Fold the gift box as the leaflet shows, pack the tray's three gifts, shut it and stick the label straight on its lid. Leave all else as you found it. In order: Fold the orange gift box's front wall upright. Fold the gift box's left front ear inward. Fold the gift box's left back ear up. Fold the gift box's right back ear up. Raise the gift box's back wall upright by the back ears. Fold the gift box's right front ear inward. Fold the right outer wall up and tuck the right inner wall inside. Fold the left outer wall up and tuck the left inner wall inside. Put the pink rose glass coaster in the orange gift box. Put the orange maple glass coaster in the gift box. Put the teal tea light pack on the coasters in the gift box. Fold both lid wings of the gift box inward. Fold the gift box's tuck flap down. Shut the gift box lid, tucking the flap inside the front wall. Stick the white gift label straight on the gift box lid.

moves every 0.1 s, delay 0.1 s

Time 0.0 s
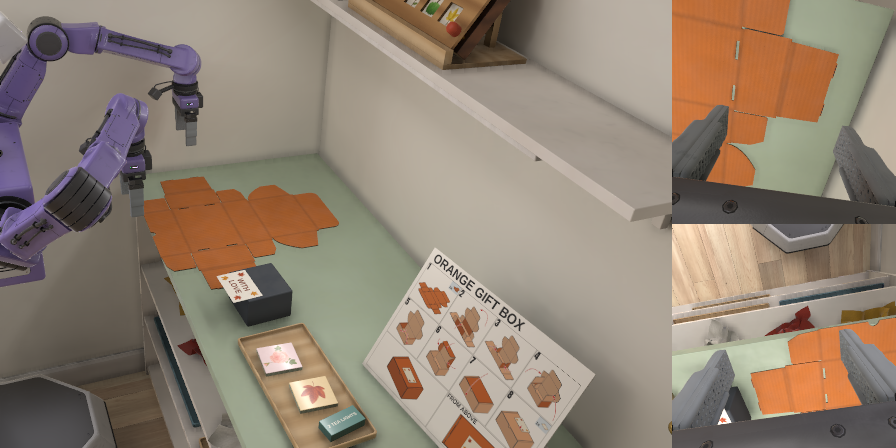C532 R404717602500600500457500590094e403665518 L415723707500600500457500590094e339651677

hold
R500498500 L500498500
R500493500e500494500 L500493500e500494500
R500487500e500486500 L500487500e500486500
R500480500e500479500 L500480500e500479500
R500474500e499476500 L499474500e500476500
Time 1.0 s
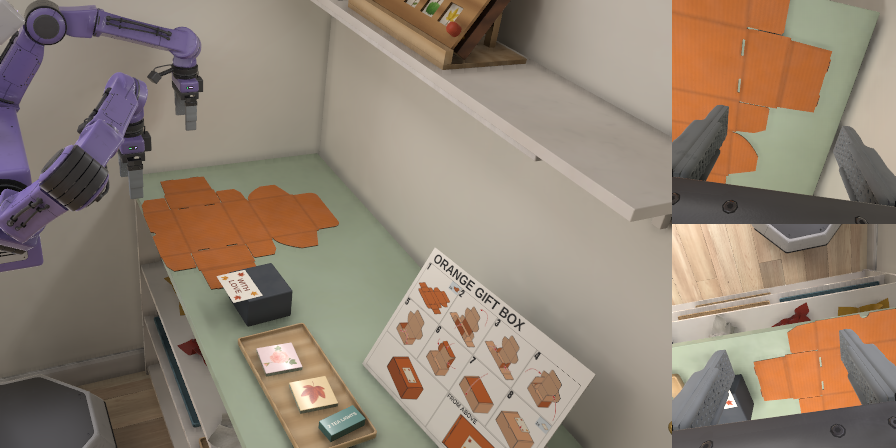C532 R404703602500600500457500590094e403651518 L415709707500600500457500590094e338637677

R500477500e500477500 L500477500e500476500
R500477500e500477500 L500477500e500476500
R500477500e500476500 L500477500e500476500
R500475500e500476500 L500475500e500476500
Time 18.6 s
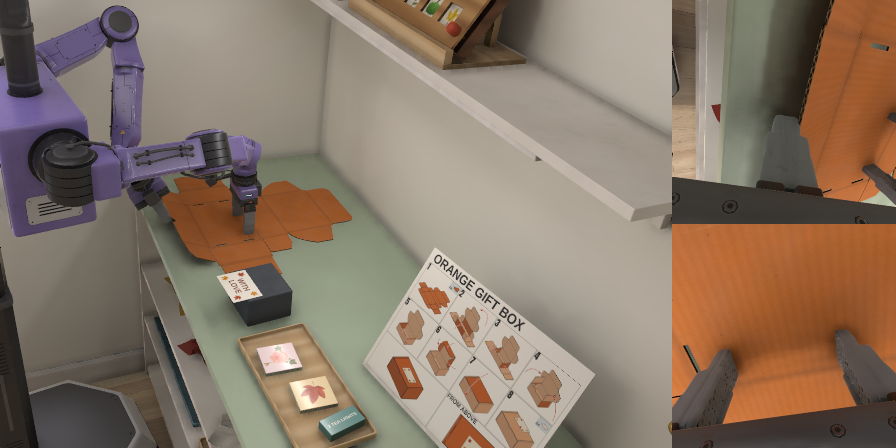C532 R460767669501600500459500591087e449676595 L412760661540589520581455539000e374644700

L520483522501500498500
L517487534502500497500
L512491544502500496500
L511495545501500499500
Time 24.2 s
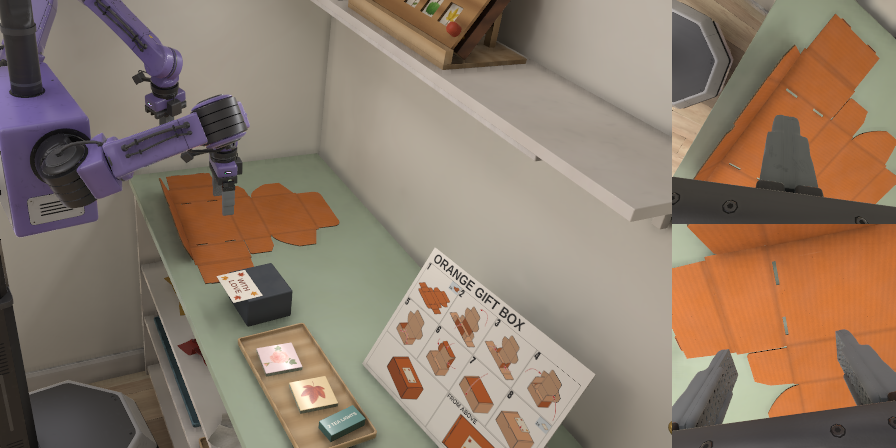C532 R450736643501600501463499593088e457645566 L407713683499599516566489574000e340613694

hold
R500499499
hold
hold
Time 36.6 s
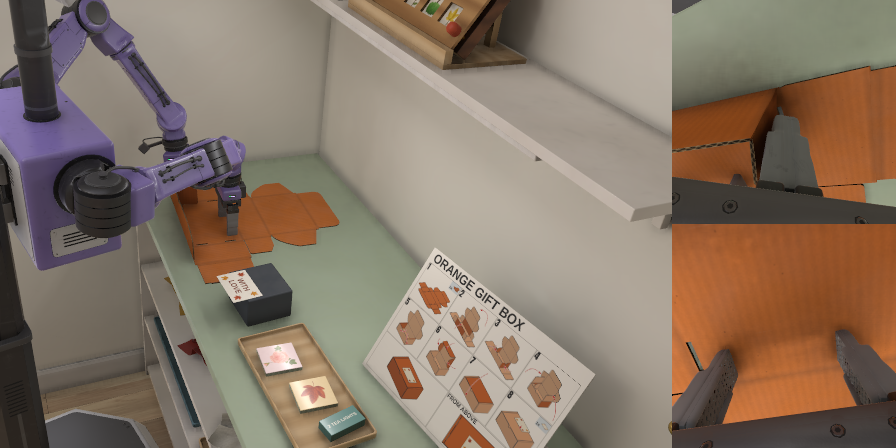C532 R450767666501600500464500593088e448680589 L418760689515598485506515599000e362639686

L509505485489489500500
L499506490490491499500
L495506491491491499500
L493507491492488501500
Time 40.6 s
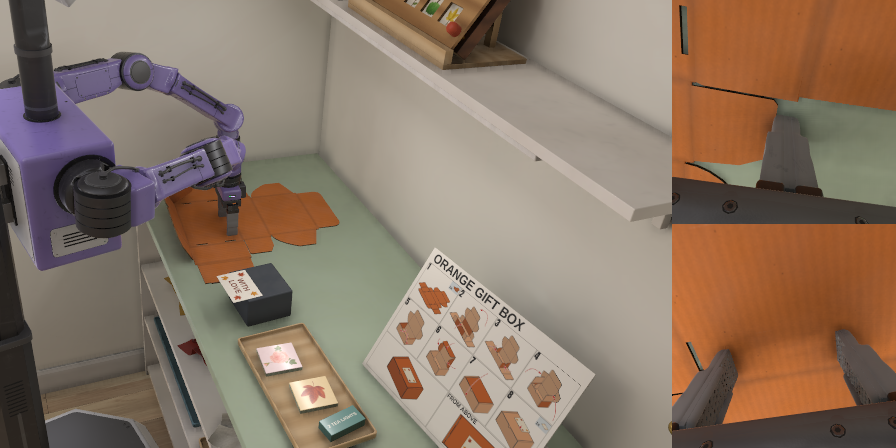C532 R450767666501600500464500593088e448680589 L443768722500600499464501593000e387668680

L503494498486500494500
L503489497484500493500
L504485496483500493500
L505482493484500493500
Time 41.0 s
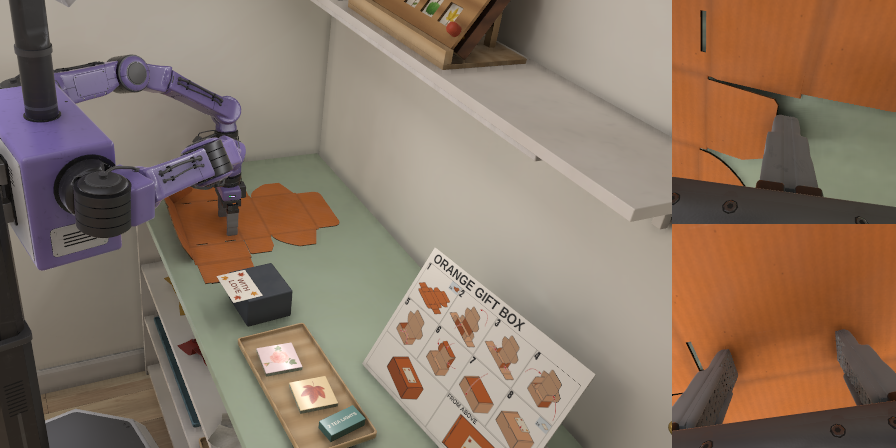C532 R450767666501600500464500593088e448680589 L443764721507598480465521591000e383672683

L507480489487500494500
L509480485489500495500
L510483481
L512488477495500498500
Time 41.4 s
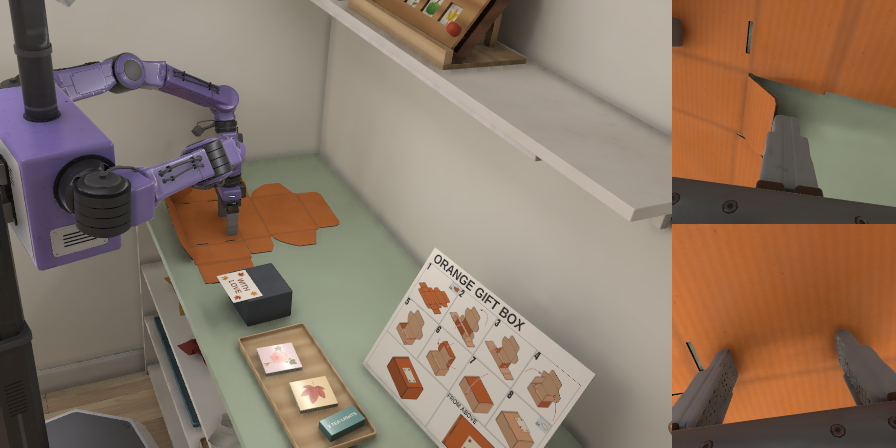C532 R450767666501600500464500593088e448680589 L445756716513594467466535587000e380670685

L514495472
L516503469
L516507468
L515512468
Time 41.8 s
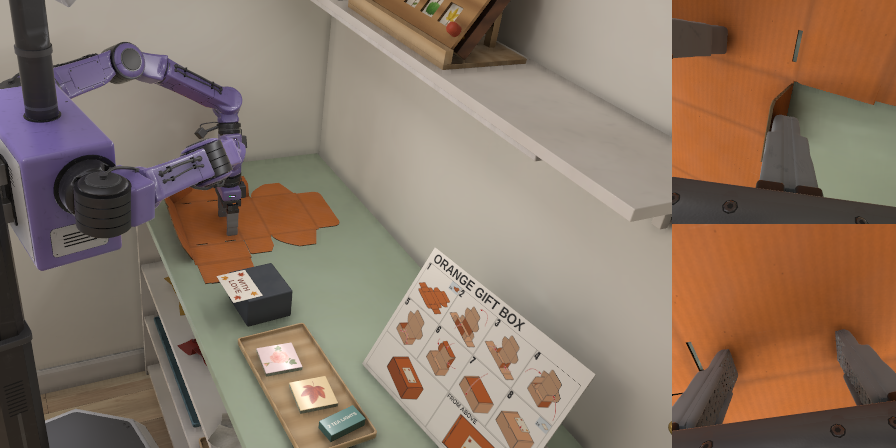C532 R450767666501600500464500593088e448680589 L450755705513593465466537586000e381664684

L513517471
L511522477
L508523484
L506520491
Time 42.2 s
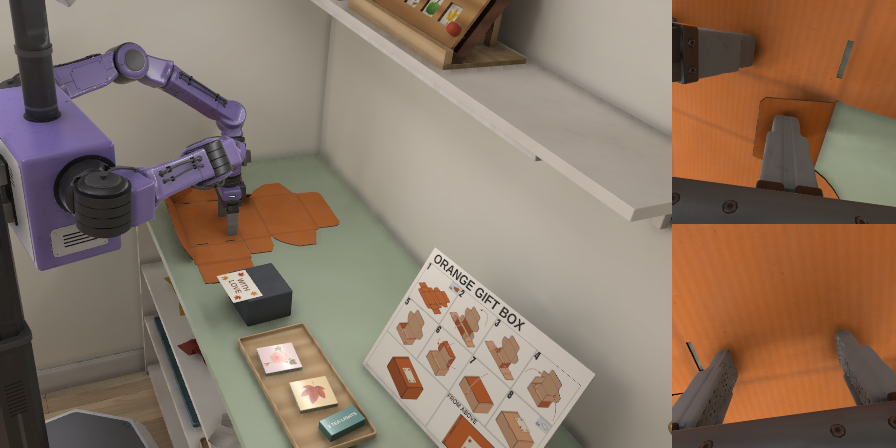C532 R450767666501600500464500593088e448680589 L453762695513593465466537586000e385665682

L503513496
L502505500
L499492506
L496481512
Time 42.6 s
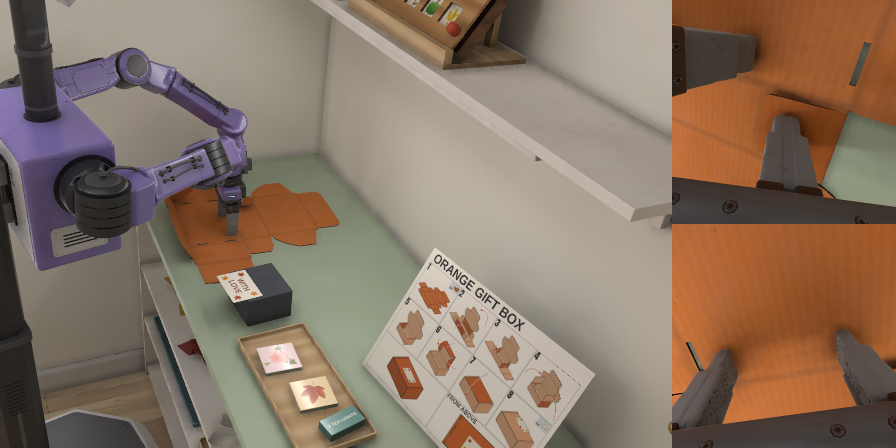C532 R450767666501600500464500593088e448680589 L454764694514593465466538586000e385666681

L492476522
L488479530501500500500
L482487537504500500500
L476496537508499499500e480488511
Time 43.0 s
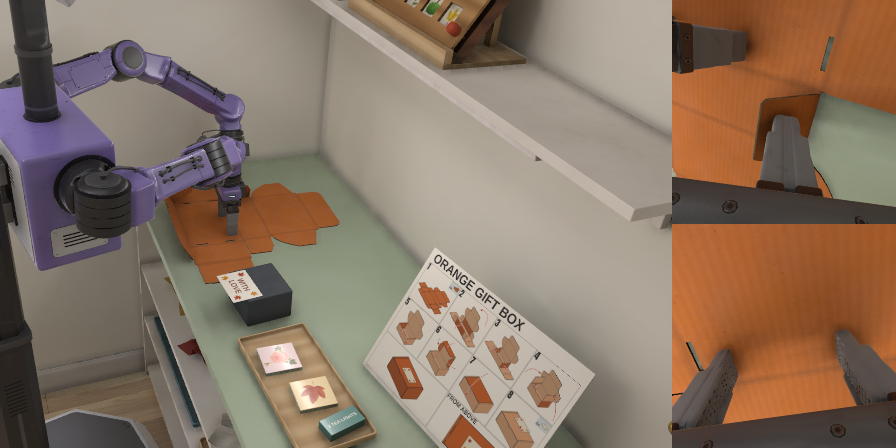C532 R450767666501600500464500593088e448680589 L450756704514593467467536587000e381662684

L472501524512498496500
L471502506514498492500
L473501493516498489500
L476502487516497489500
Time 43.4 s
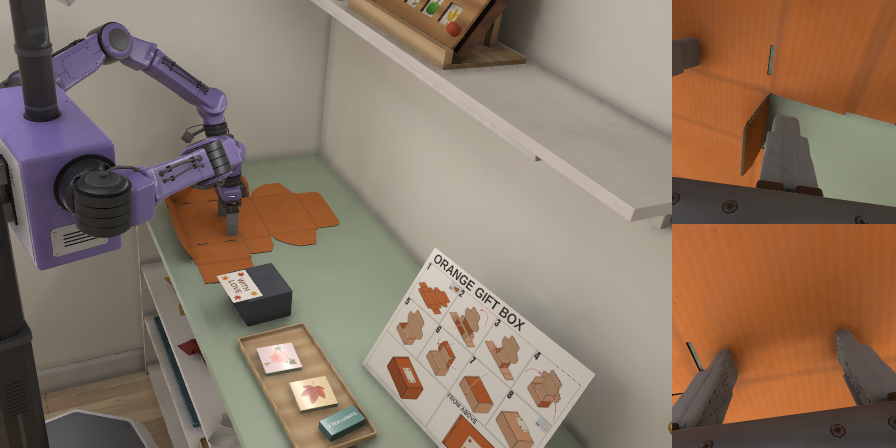C532 R450767666501600500464500593088e448680589 L439756709524596484467524591000e370649687

L481502483516497489500
L487503481515497489500
L492503479516497490500
L494503480515497491500
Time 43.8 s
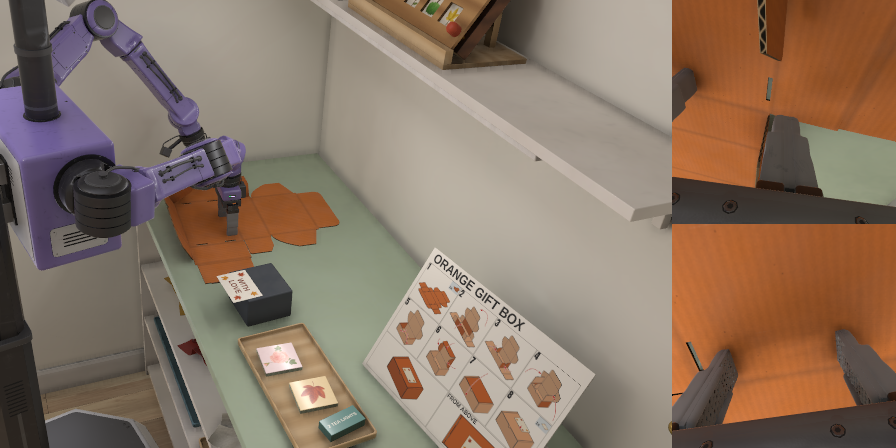C532 R450767666501600500464500593088e448680589 L433756701538592504466510594000e367637683

L497502487510498494500
L499501495505499497500
hold
hold
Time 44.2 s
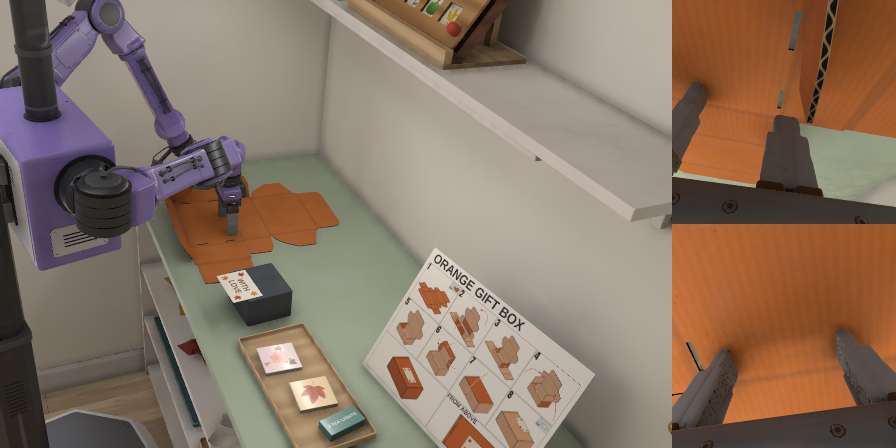C532 R450767666501600500464500593088e448680589 L431756698544589514465503594000e372633677

hold
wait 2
L501502502499500500540
L501502502499500500540
L501502502500500500540
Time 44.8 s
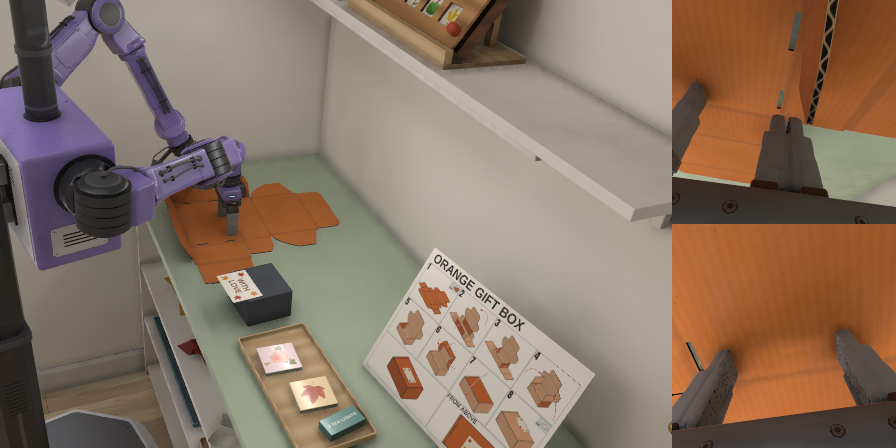C532 R450767666501600500464500593088e448680589 L431756698544589513465504594034e371633678

L501501501500500500514
hold
hold
L494502498
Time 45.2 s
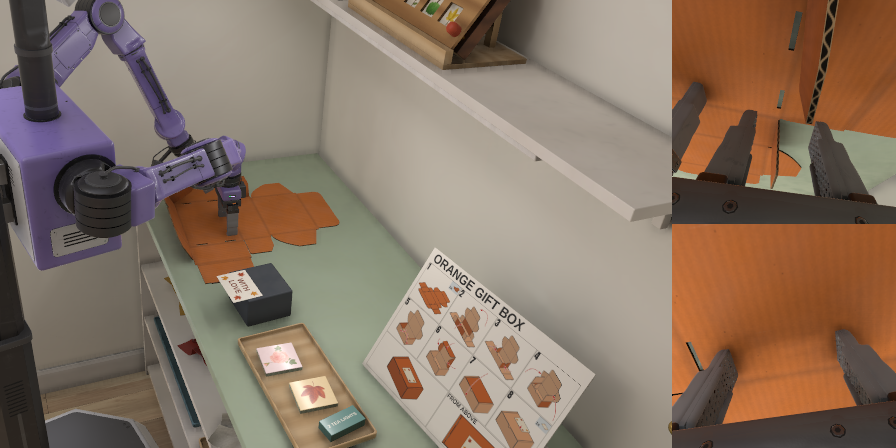C532 R450767666501600500464500593088e448680589 L431756698544589513465503594048e371633677

L482502492501500501500
L473505487502499501500
L471509486502499501500
L480515490
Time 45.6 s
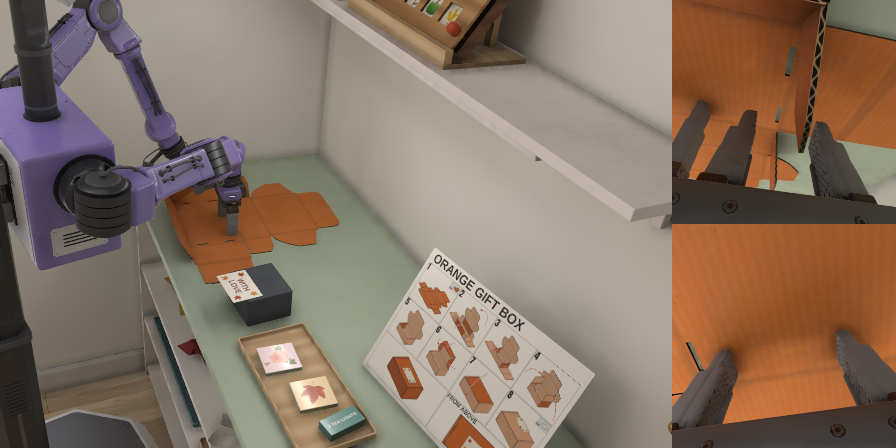C532 R450767666501600500464500593088e448680589 L423757694543589515464501593048e371630676

L495520497501500501500
L507519503
L513514506
L515508508
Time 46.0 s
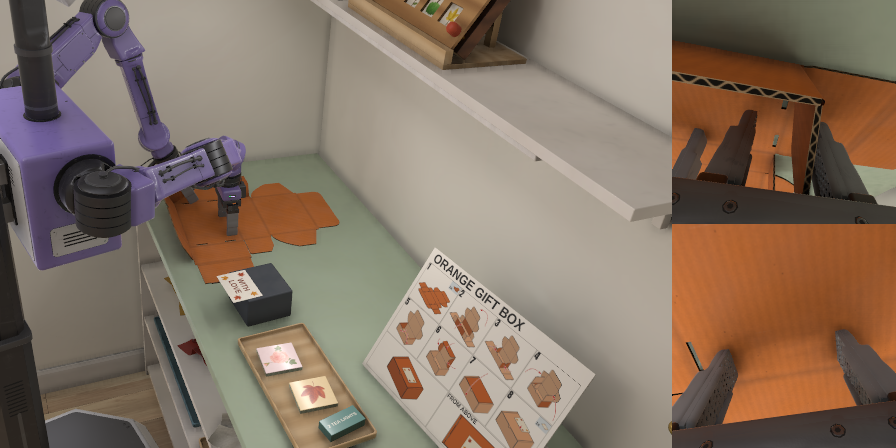C532 R450767666501600500464500593088e448680589 L423763693542589516464500593048e376635676

L517505508
L519506509
L520507509
L516508508
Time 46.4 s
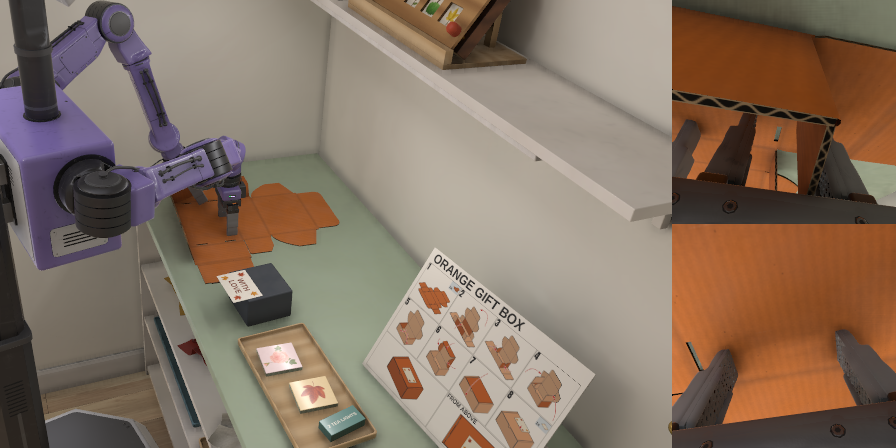C532 R450767666501600500464500593088e448680589 L429764696542589516464500593048e378637676

L510507505
R499504498 L504508503
R500491495e513489494 L502509502
R501484494 L501509501
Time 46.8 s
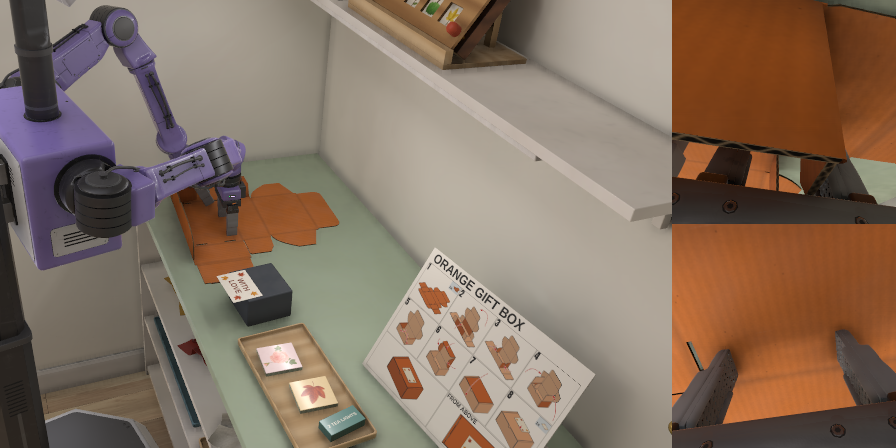C532 R450767665500600500464500593088e450678589 L432766697542589516464500593048e380639676

R502484497
hold
hold
hold
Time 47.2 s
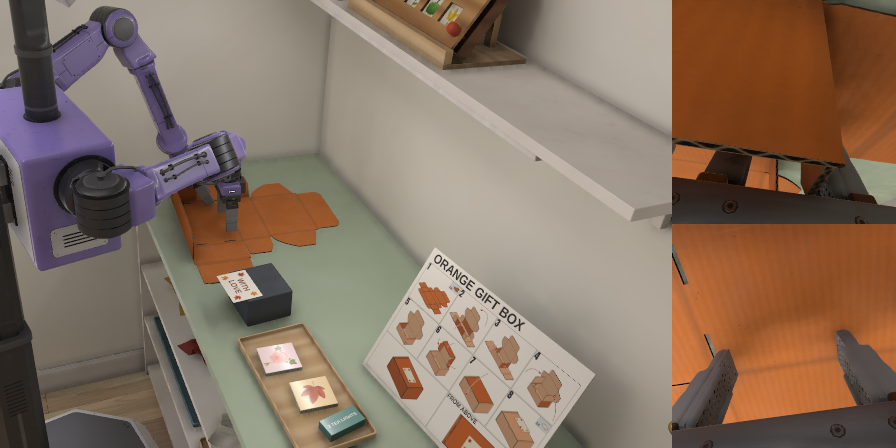C532 R450763664500600500464500593088e452675587 L432766697542589516464500593048e380639676

hold
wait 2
R501503503
hold
hold
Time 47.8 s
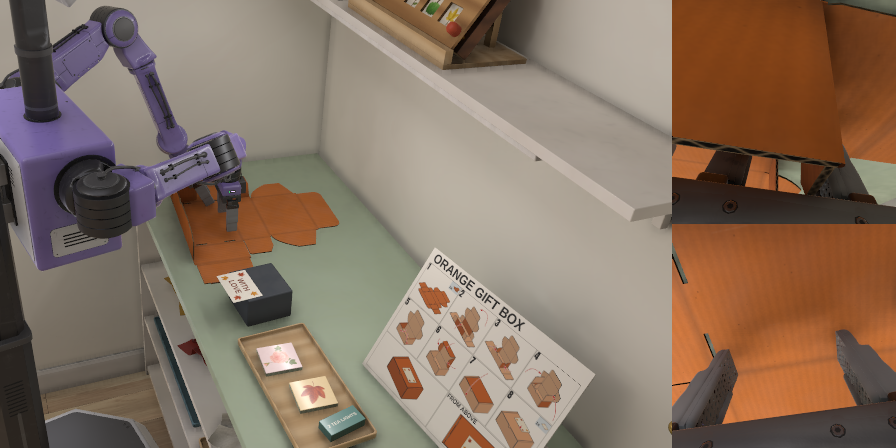C532 R450763664500600500464500593088e452676588 L432766697542589516464500593048e380639676

hold
hold
R515499486500500500460 L500510501
R530498471500501500460 L500512501
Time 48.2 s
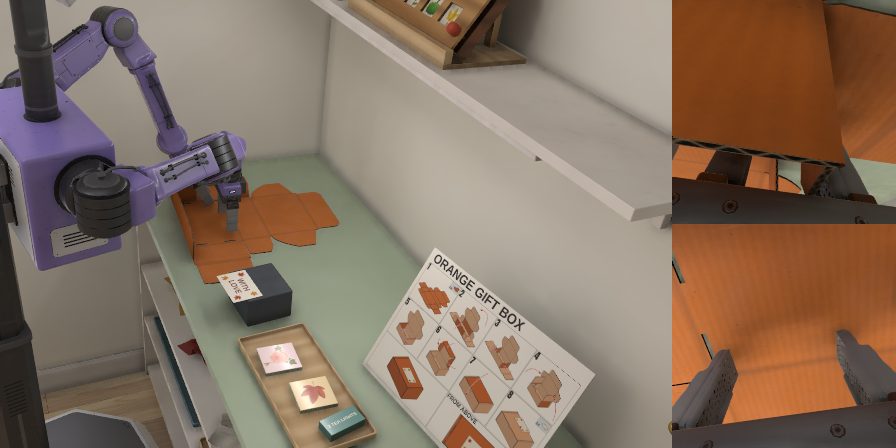C532 R451763663500600500464500593070e453675587 L432766697542589516464500593048e380639676

R542496460500501500460e543478467
R544497458499500501460e540484465
R544496458499500501463e537485461
R543498459e531486462
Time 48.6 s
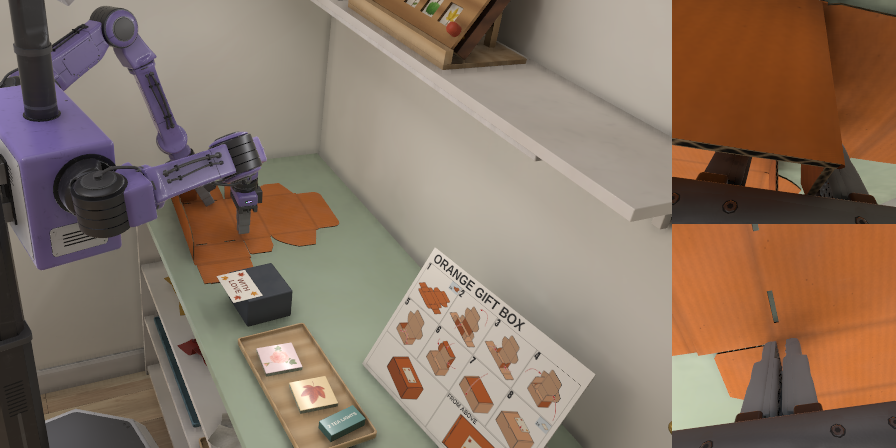C532 R466761647500600501464500593000e468667573 L432766697542589516464500593048e380640676

R539502462e525490467
R534509468e519498472
R522517480e511506484
R511522491e504512496
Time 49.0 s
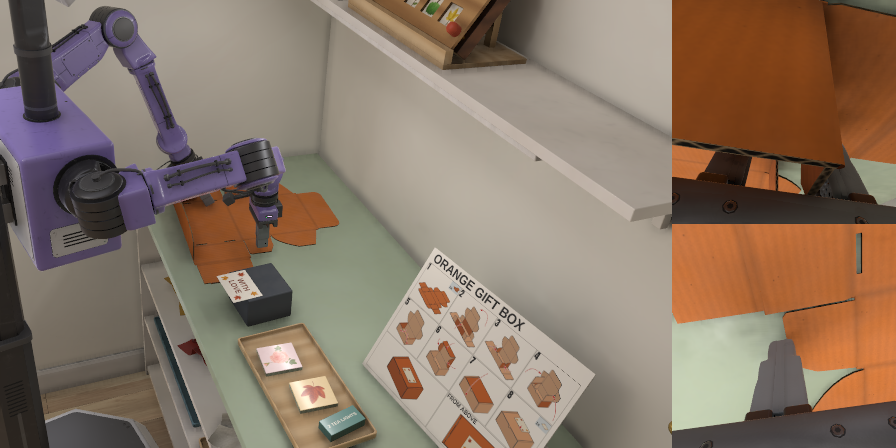C532 R478763634500600501464499593000e475666562 L432766697542589516464500593048e379640676

R503519499e500511502
R500512503
R499506506
R499503508
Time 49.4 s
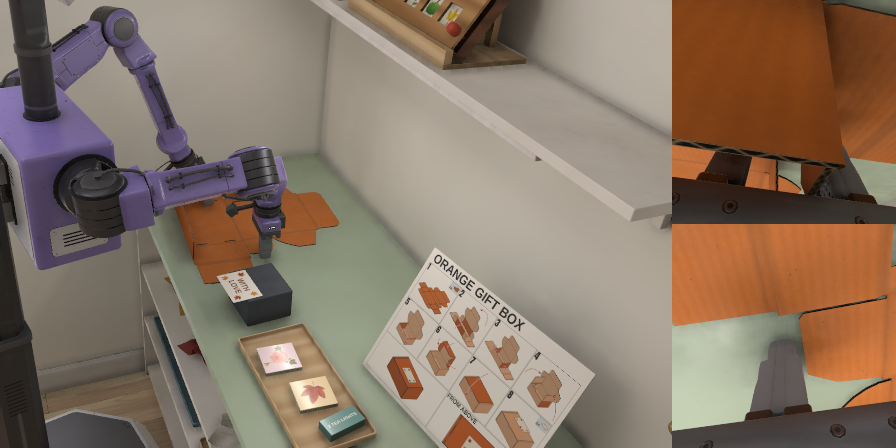C532 R478768633500600500464500593000e475669563 L432766697542589516464500593048e380640676

R498503509
R498502508
R499500507504500502500
R500497505509500504500
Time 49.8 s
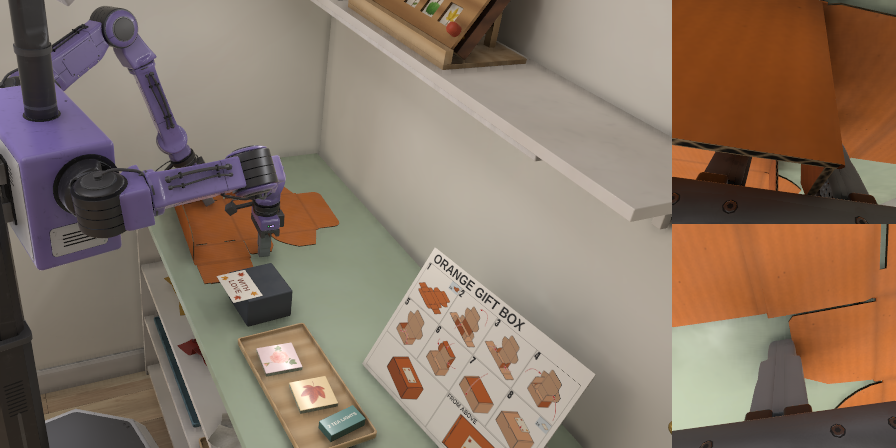C532 R478768635500600501464499593000e474669564 L432766697542589516464500593048e380640676

R500493505514500506500 L500513500
R499489506516500507500
R498484508517500507500
R497480511516500507500e513501470
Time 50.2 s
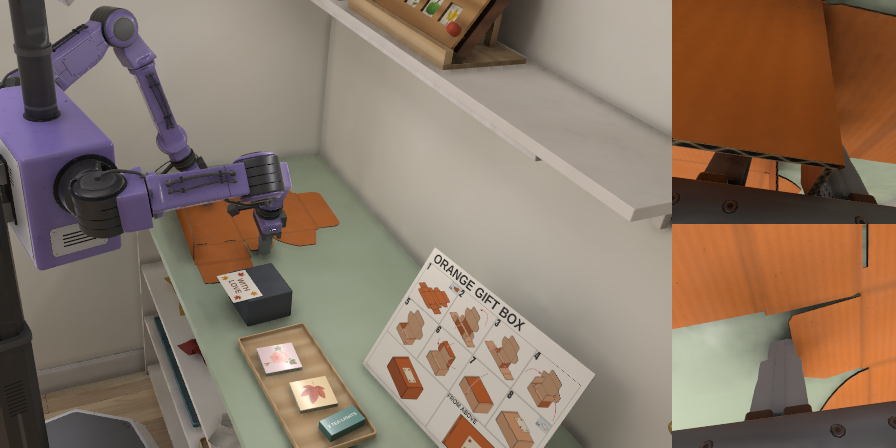C532 R477764636493598520465479591000e479667554 L432766697542589516464500593048e380640676

R496479514513500506500
R494480518510500505500
R492483523506500503500
R490487527503500502500
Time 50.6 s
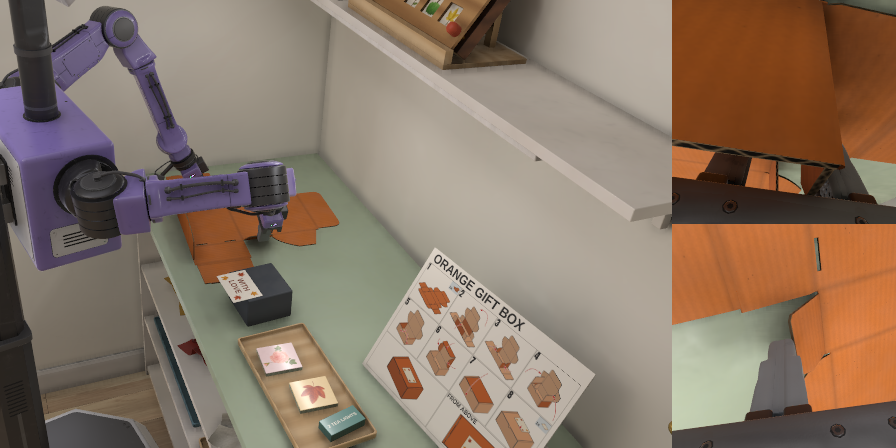C532 R476756640487593534467464587000e481667548 L432766697542589516464500593048e380640676

R488495532
R488502535
R487508535e487513528
R487511535
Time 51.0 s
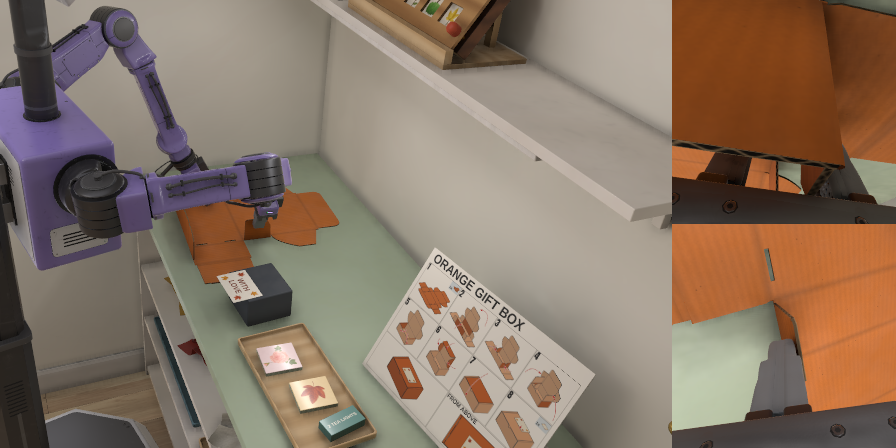C532 R471755652486593534467463587000e478669558 L432766697542589516464500593048e380639676

R488518531
R491523527
R494523519501500500500
R497520513
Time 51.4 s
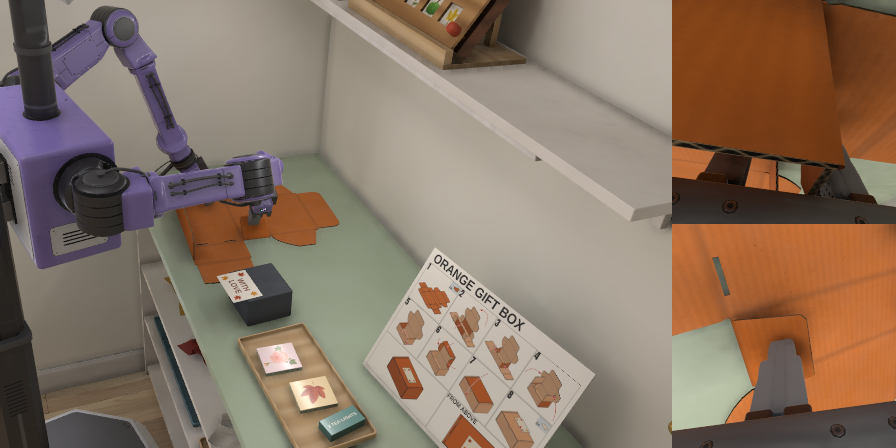C532 R467762662486593534467463587000e472676567 L432766697542589516464500593048e380639676

R499513507
R500506503
R503493497
R506482491
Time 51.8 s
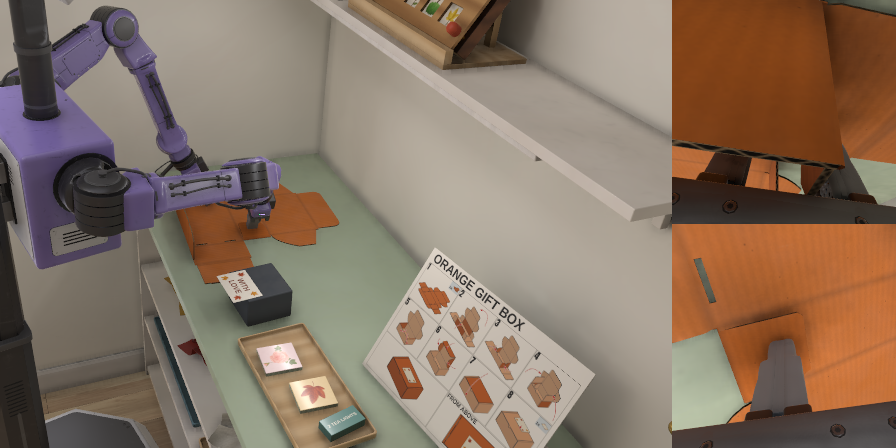C532 R467764663487593535467462586000e471677568 L432766697542589516464500593048e380639676

R511476481e517479478
R513478475498500500500e517480473
R514480473493500498500e511478481
R512481476486500495500e501476495
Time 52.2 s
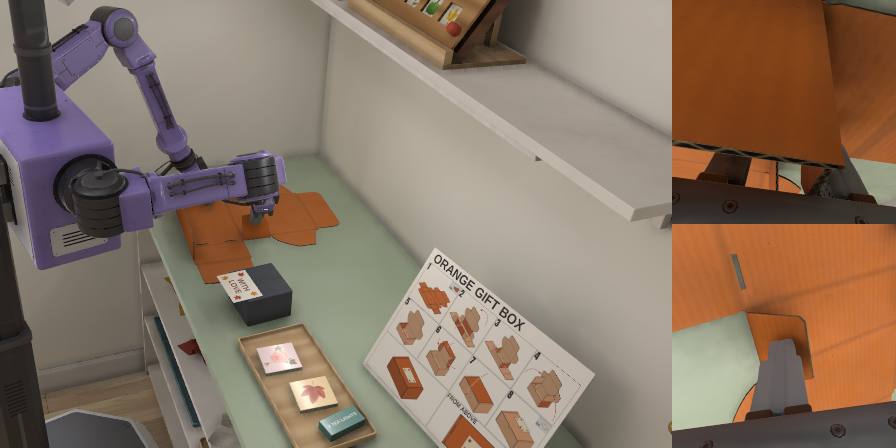C532 R471755654488594533467465587000e477669560 L432766697542589516464500593048e380640676

R506480483482500493500
R499481491480500492500
R490483502480500492500
R485486511482500493500
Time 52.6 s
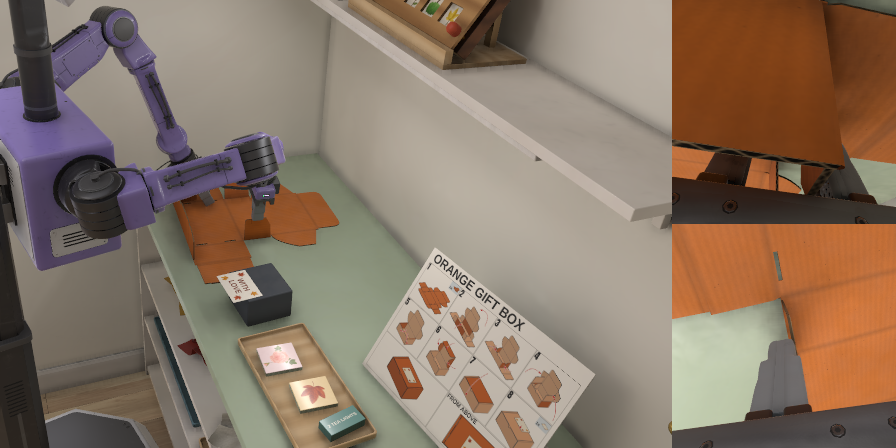C532 R470747649496599511465489593000e472660566 L432766697542589516464500593048e380640676

R487491512488500495500
hold
hold
hold
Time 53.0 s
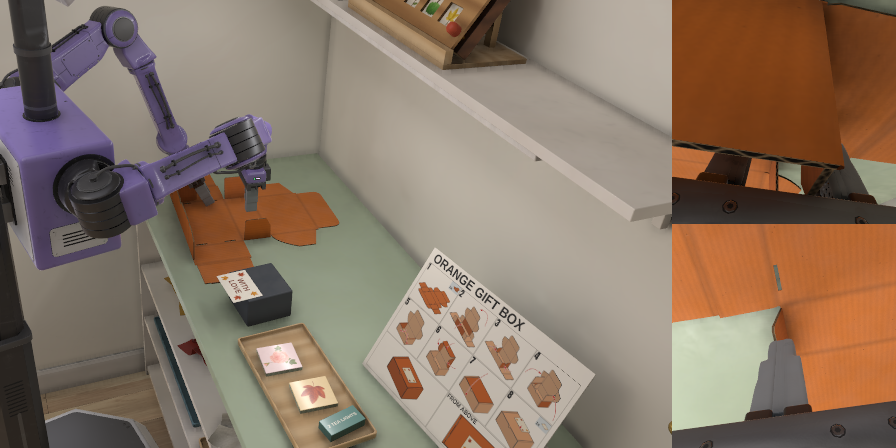C532 R467745651500600500465500594000e466659574 L432766697542589516464500593048e380640676

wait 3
R501502503
hold
hold
R501502503
hold
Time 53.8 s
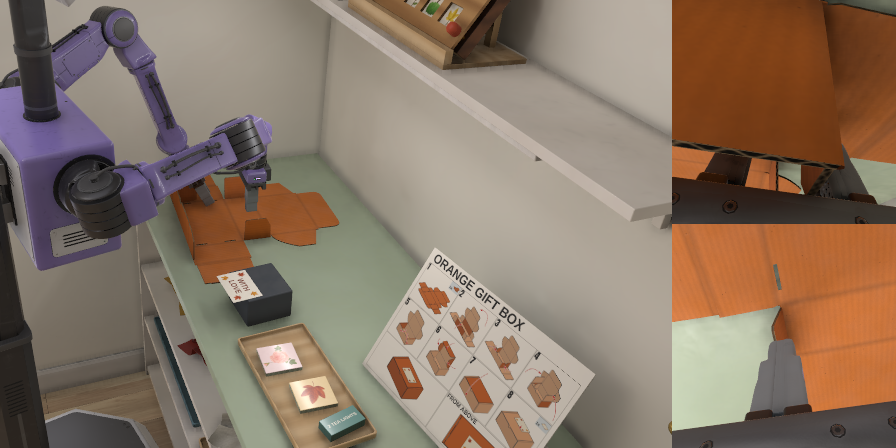C532 R467745651500600500465500594000e466659574 L432766697542589516464500593048e380640676

hold
hold
R501502502499500500540
hold
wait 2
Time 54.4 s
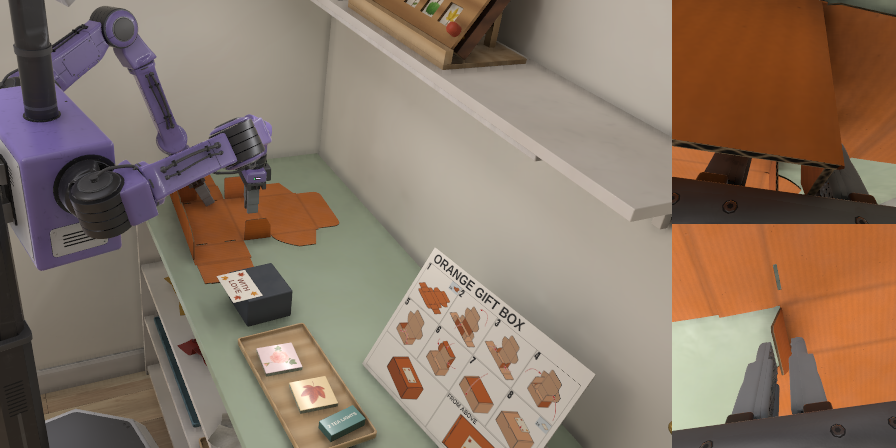C532 R467745651500600500465500594040e466659574 L432766697542589516464500593048e380640676

hold
hold
R501508502
R501518502
R501527502
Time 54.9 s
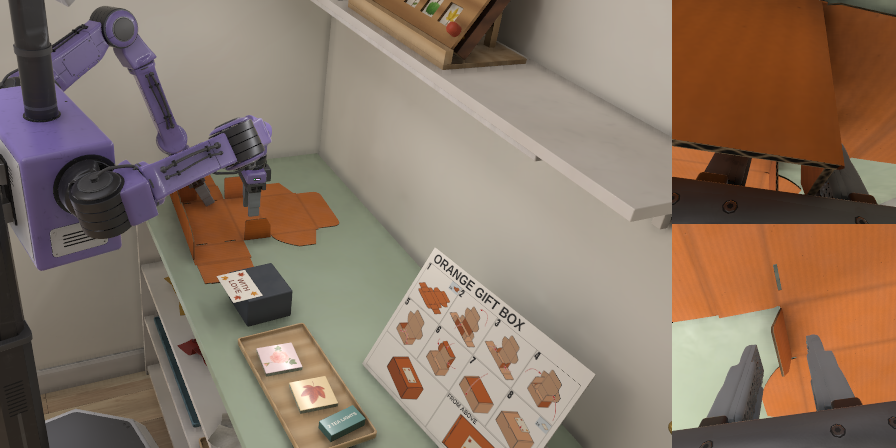C532 R467747651500600500465500594040e466661575 L432766697542589516464500593048e380640676

R502529503e500519502
R502523502e500515502
R502513502
hold
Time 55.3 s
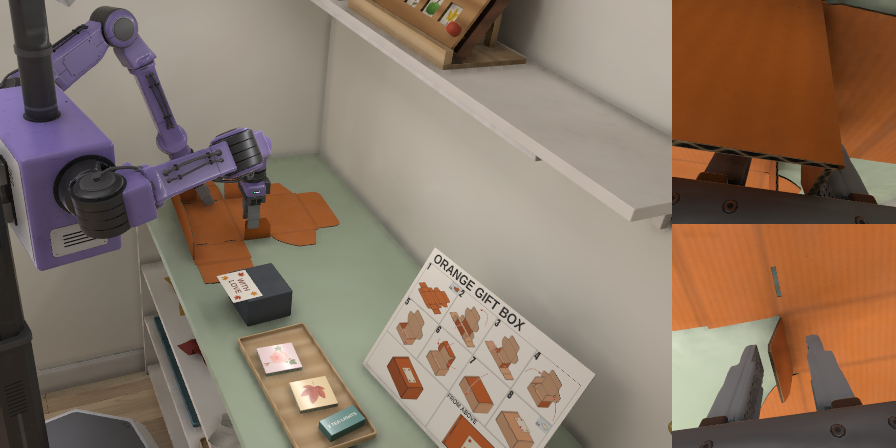C532 R467755651500600500465500594040e465666576 L432766697542589516464500593048e380640676

R501502502500499500500
hold
hold
R502501502500500501460
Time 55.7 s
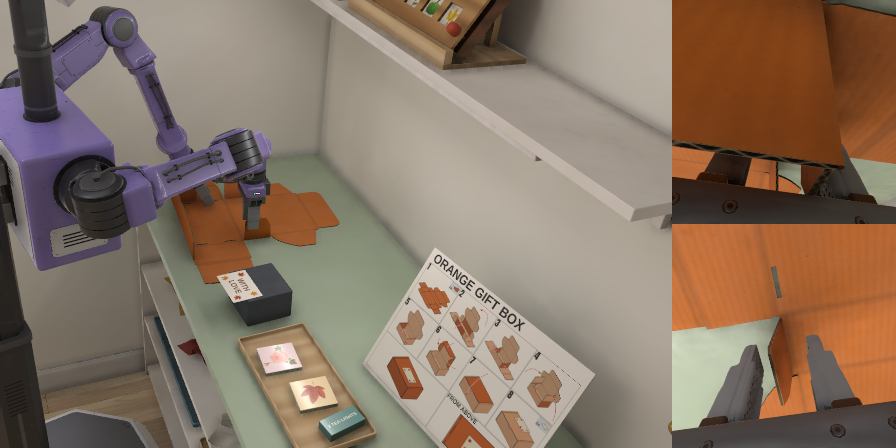C532 R467755651500600500464500593040e465666576 L432766697542589516464500593048e380640676

hold
R501502502
hold
hold
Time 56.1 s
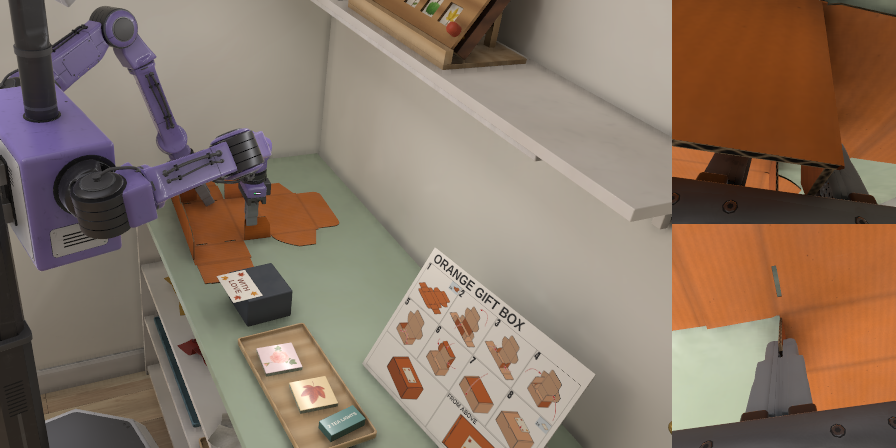C532 R467755651500600500464500593002e466666575 L432766697542589516464500593048e380640676

hold
R497501501500500498500
R490500498502500495500
R485499496504500491500
R483500495505500488500
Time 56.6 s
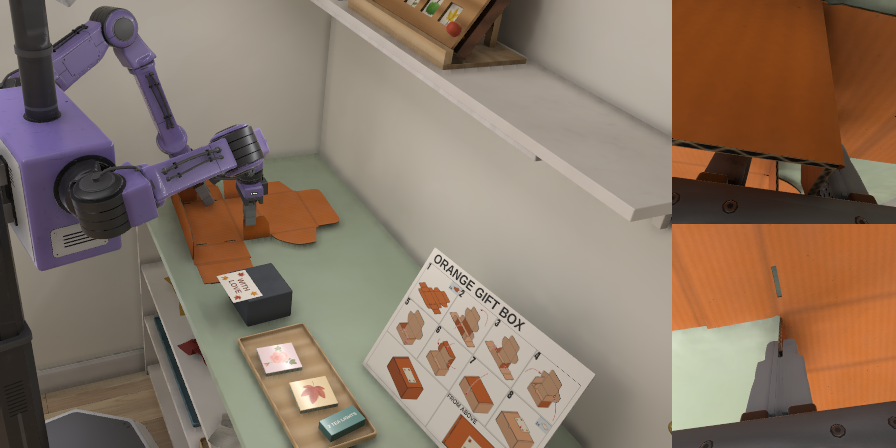C532 R465755650508600503465500594002e465661575 L432766697542590516465500594048e379640677

R483501496506499485500e489475504
R484503497507498484500
R482505497507497485500 L499513501
R480508496505497488500
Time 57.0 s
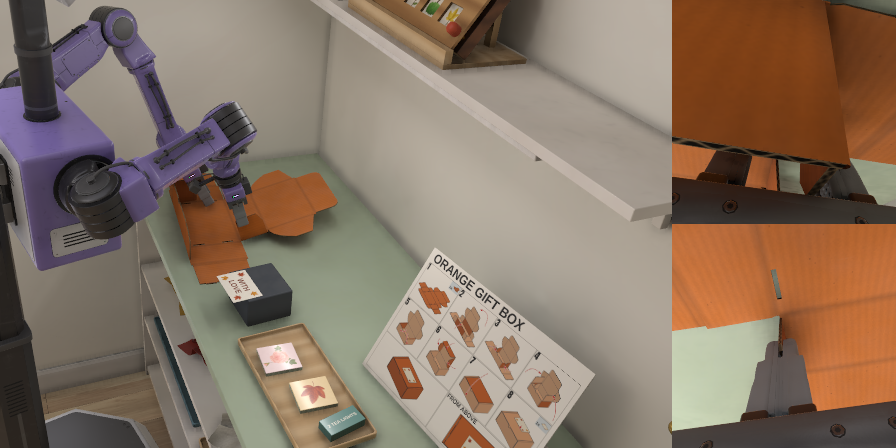C532 R461754649532594511466500594002e459651579 L432766697542589515466500594048e379640677

R476512494503497493500 L498513501
R471518492
R469524490e496509506 L498513501
R470529491497497505500e505520504
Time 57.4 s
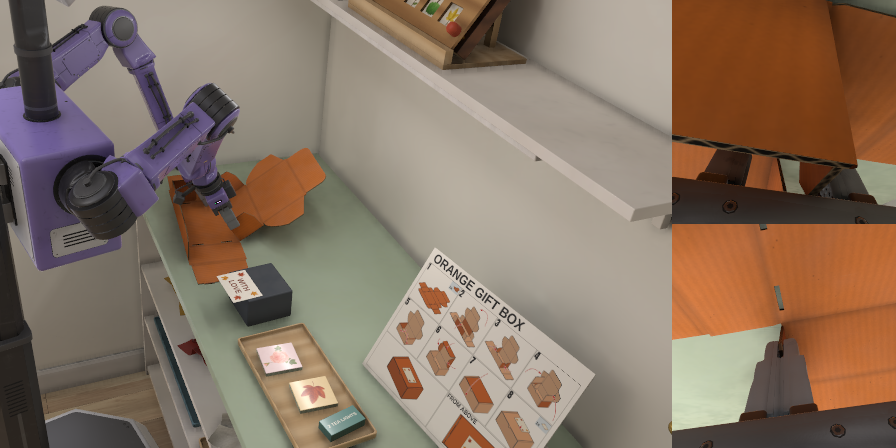C532 R455756646542589516467499594003e451647583 L432766697542589516465500594048e379640677

R475529494e510524502 L497513500
R481528496e510525502
R486528498495497511500e519528496 L497514500
R489527499492497519500e531531487
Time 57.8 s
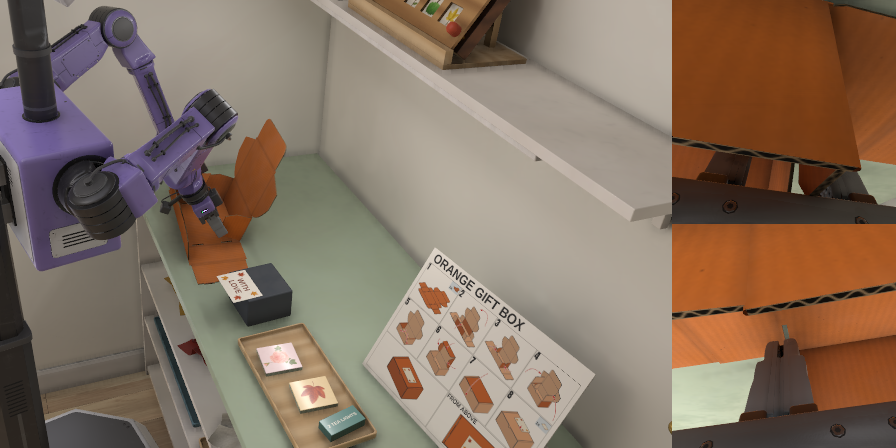C532 R448761644543589516466500594003e452652584 L432766697542589516465500594048e379640677

R495523501492498520500e532531485 L497514500499499500500
R500519503494498515500e521523490
hold
hold
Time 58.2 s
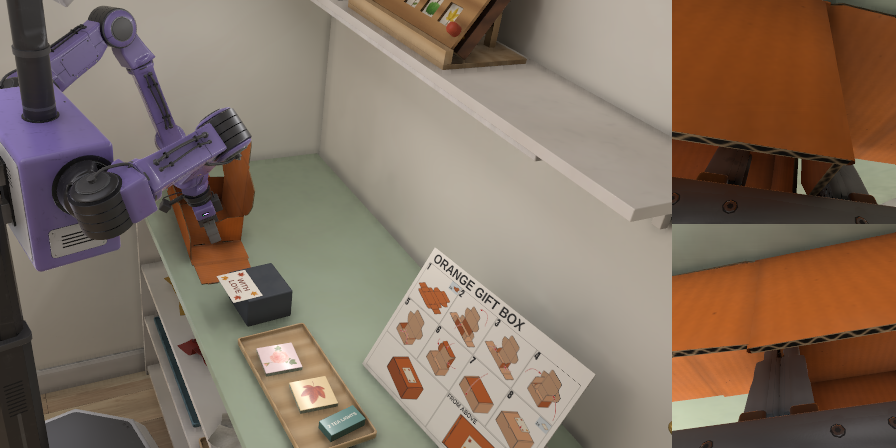C532 R445766643526596511464499593003e459659580 L431766696541590516463500593048e380639676

hold
R505505502
hold
R505505503
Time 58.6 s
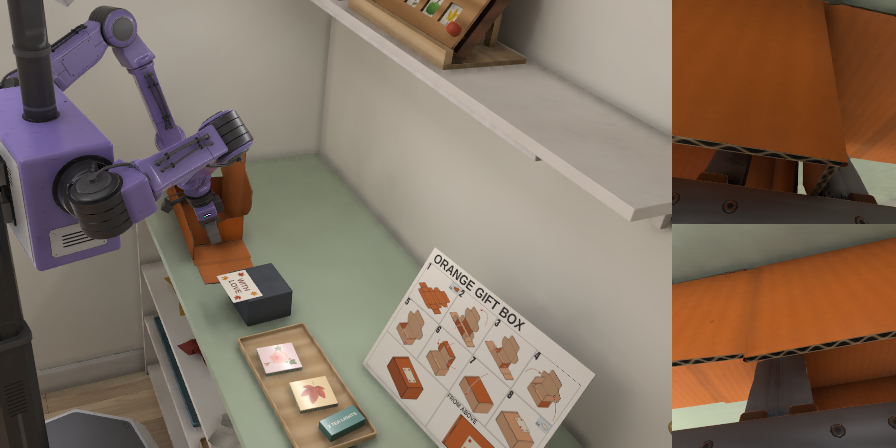C532 R445766643526596511464499593002e460659580 L431766696542589516463500593048e380639676

hold
L499514501500501499460
L499514501500501499460
L499514501500501499460
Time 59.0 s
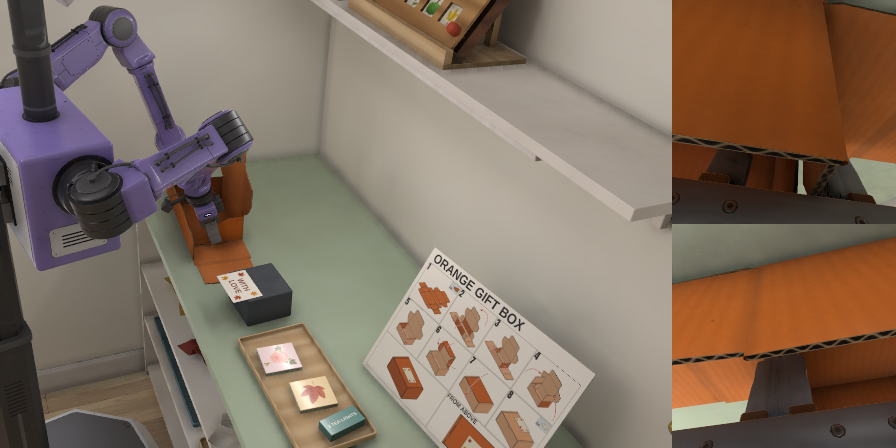C532 R446766643526596510464500593002e460659580 L431766696542589516463500593014e380639676

L499514502500501499486
R503505503
hold
hold
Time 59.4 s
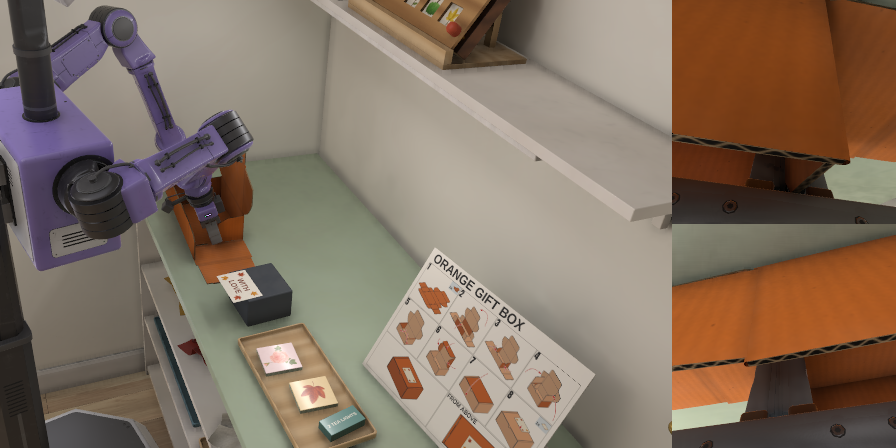C532 R446766643526596510464500593002e459659580 L431766696542589516463500593007e380639676

hold
R502502503500500500500
hold
hold
hold
